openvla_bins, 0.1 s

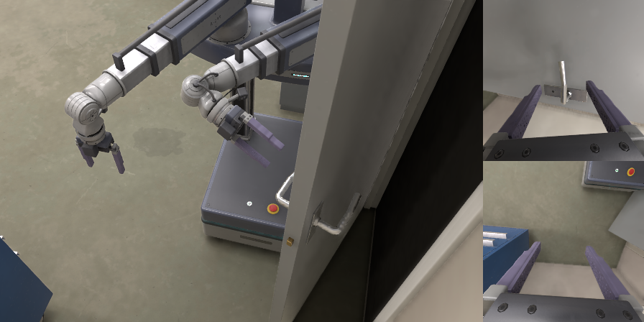R -371 13 1315, 0 57 82, 97 20 -14, 80. L 70 -16 1140, 77 64 -5, 31 -44 -84, 80. Camera 1974, 0 -57 -82

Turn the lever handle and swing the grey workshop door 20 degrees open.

done
